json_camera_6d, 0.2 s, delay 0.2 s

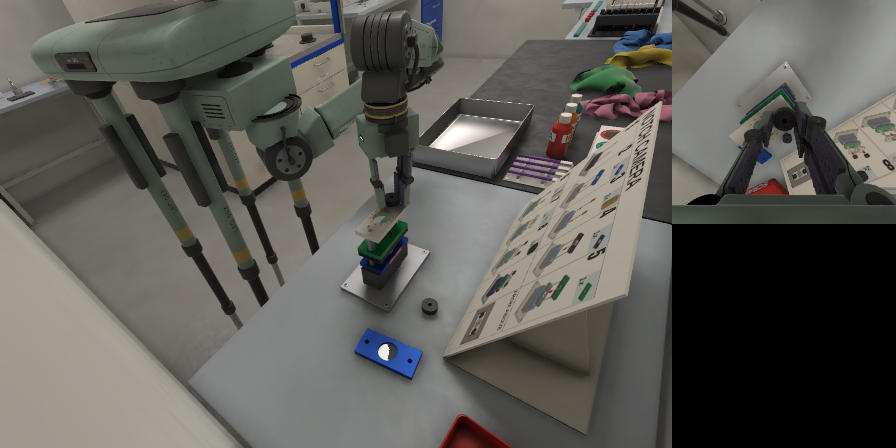R 98 -54 602, 15 75 64, 96 -28 10, 26. Base. Camera 532, -16 -75 -64
{"arm": {"position": [0.098, -0.054, 0.602], "rotation": [-0.249, -0.596, 0.764, 0.956, -0.276, 0.096], "gripper": 0.026}, "base": [0.000, 0.000, 0.000]}

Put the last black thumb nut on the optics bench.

{"arm": {"position": [0.099, -0.054, 0.602], "rotation": [-0.904, -0.149, 0.401, 0.398, -0.639, 0.658], "gripper": 0.021}, "base": [0.000, 0.000, 0.000]}
